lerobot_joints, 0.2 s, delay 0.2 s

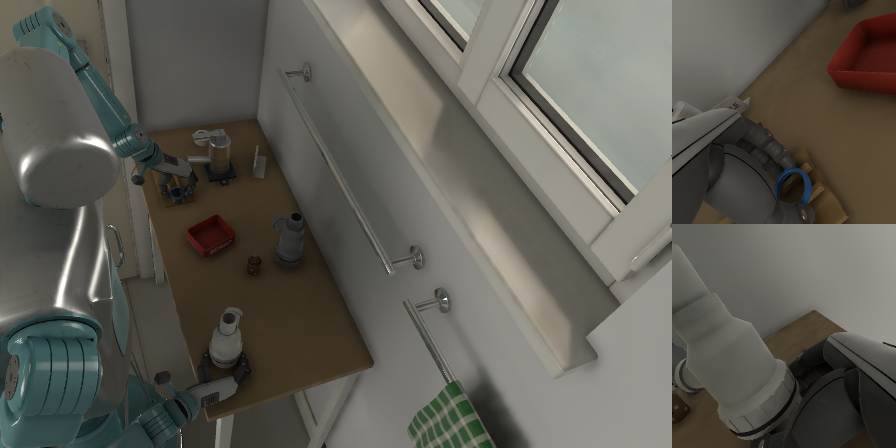R joints -20 19 -27 104 21 5 62, 337 -59 780, 35 88 -31, 93 -37 0, 51, tips 15 12 124, 21 78 125, 4 79 126. L joints 57 94 -109 120 -11 -30 102, 307 437 783, 0 0 -100, -100 -8 0, 36, tips 15 -19 125, 21 -70 126, 4 -70 125. Torso joints 314. Base. Camera 184 -605 1949, 34 56 -76, 93 -31 19
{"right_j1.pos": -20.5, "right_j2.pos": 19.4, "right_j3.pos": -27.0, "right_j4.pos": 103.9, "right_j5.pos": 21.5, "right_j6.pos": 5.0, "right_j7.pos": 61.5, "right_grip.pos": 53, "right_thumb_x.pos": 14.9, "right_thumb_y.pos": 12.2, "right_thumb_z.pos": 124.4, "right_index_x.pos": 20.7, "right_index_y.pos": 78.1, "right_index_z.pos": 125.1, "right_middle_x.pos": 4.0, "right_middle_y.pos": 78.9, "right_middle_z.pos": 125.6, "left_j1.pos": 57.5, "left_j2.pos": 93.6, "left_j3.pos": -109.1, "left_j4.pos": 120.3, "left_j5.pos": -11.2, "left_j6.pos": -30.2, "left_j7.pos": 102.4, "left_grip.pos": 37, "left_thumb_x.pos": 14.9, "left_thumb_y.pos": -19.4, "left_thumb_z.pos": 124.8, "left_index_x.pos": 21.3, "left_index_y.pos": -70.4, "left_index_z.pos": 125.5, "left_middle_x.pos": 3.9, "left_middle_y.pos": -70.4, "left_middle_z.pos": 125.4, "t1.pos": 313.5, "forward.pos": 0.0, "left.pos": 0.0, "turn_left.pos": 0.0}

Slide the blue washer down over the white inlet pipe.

{"right_j1.pos": -20.4, "right_j2.pos": 19.4, "right_j3.pos": -27.0, "right_j4.pos": 103.8, "right_j5.pos": 21.4, "right_j6.pos": 5.2, "right_j7.pos": 61.5, "right_grip.pos": 38, "right_thumb_x.pos": 17.3, "right_thumb_y.pos": 53.1, "right_thumb_z.pos": 112.5, "right_index_x.pos": 20.1, "right_index_y.pos": 52.4, "right_index_z.pos": 118.8, "right_middle_x.pos": 4.4, "right_middle_y.pos": 65.9, "right_middle_z.pos": 122.6, "left_j1.pos": 57.7, "left_j2.pos": 95.6, "left_j3.pos": -105.7, "left_j4.pos": 124.3, "left_j5.pos": -3.9, "left_j6.pos": -30.3, "left_j7.pos": 93.4, "left_grip.pos": 19, "left_thumb_x.pos": 16.2, "left_thumb_y.pos": -37.2, "left_thumb_z.pos": 121.1, "left_index_x.pos": 20.3, "left_index_y.pos": -60.7, "left_index_z.pos": 123.4, "left_middle_x.pos": 4.3, "left_middle_y.pos": -65.0, "left_middle_z.pos": 123.6, "t1.pos": 313.5, "forward.pos": 0.0, "left.pos": 0.0, "turn_left.pos": 0.0}
